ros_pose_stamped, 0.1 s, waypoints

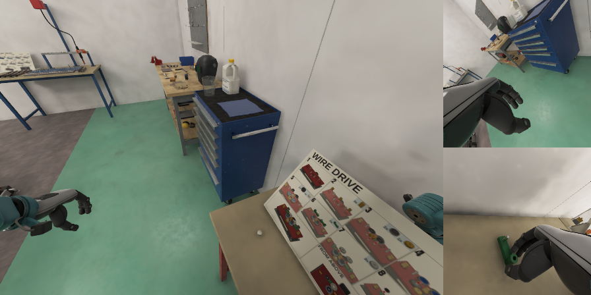R 236 -653 28, 0 0 -100, -69 -72 0, 28, tips 15 25 124, 24 68 125, 6 68 125. L 408 371 165, 0 1 -100, -100 0 0, 33, tips 16 -23 125, 24 -70 126, 7 -70 126. Base. Camera 131 -9 600, 79 -9 -61, -11 -99 0
right_pose: {position: {x: 0.2359, y: -0.6526, z: 0.0277}, orientation: {x: 0.928, y: -0.371, z: -0.001, w: 0.001}}
right_gripper: {position: 0.0277}
right_thumb: {thumb_x: 0.0150, thumb_y: 0.0254, thumb_z: 0.1242}
right_index: {index_x: 0.0237, index_y: 0.0679, index_z: 0.1250}
right_middle: {middle_x: 0.0063, middle_y: 0.0684, middle_z: 0.1253}
left_pose: {position: {x: 0.4078, y: 0.3708, z: 0.1649}, orientation: {x: -0.708, y: 0.706, z: 0.003, w: 0.001}}
left_gripper: {position: 0.0326}
left_thumb: {thumb_x: 0.0155, thumb_y: -0.0228, thumb_z: 0.1249}
left_index: {index_x: 0.0240, index_y: -0.0704, index_z: 0.1256}
left_middle: {middle_x: 0.0067, middle_y: -0.0705, middle_z: 0.1257}
base: {forward: 0.0000, left: 0.0000, turn_left: 0.000}

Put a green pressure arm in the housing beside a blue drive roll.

right_pose: {position: {x: 0.2348, y: -0.6524, z: 0.0277}, orientation: {x: 0.928, y: -0.372, z: -0.001, w: 0.001}}
right_gripper: {position: 0.0137}
right_thumb: {thumb_x: 0.0150, thumb_y: 0.0354, thumb_z: 0.1242}
right_index: {index_x: 0.0237, index_y: 0.0579, index_z: 0.1250}
right_middle: {middle_x: 0.0063, middle_y: 0.0634, middle_z: 0.1253}
left_pose: {position: {x: 0.4075, y: 0.3714, z: 0.1650}, orientation: {x: -0.706, y: 0.708, z: 0.003, w: 0.002}}
left_gripper: {position: 0.0324}
left_thumb: {thumb_x: 0.0154, thumb_y: -0.0227, thumb_z: 0.1249}
left_index: {index_x: 0.0239, index_y: -0.0699, index_z: 0.1255}
base: {forward: -0.0009, left: -0.0002, turn_left: -0.001}
